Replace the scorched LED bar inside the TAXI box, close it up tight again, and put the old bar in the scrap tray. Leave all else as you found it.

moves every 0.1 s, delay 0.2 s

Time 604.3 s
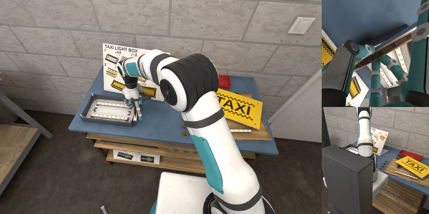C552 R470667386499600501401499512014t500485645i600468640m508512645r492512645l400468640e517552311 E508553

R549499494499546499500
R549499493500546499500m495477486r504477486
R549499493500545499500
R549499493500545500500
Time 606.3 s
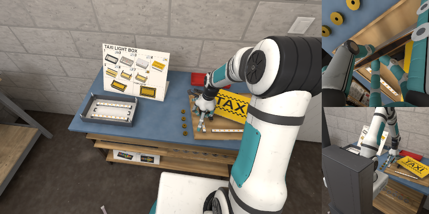C552 R557678375499600499600501498014t500485645i600468640m508512645r492512645l400468640e552541306 E508553

hold
R501500499
R501509500501500499500
R501518500r502477487
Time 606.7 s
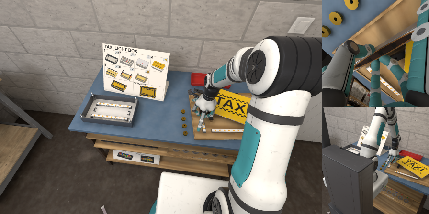C552 R557678375499600499600501498014t500485645i600468640m509512645r492512645l400468640e552541306 E508553

R500523500
R500524500501499500500
R501519500
R501512499
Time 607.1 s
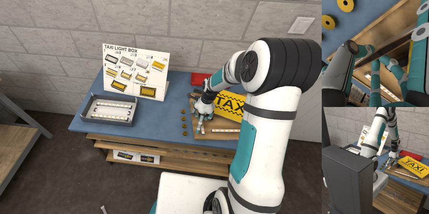C552 R557687376500600500600500498014t500485645i600468640m509512645r492512645l400468640e553545312 E508553

R501504499m498477487
hold
hold
R501499499t500522485m495483490r505483490
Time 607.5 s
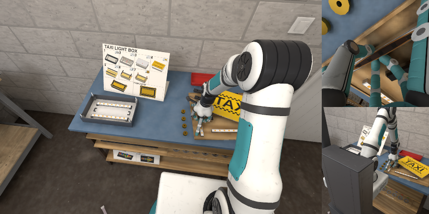C552 R557690376500600501600500499014t500485645i600468640m509512645r492512645l400468640e553547314 E508553

Rt500508495m499494497r501494497
Rt500499500m501500500r499500500
Rm501501500
Rr499501500
Rt500500499m501501500
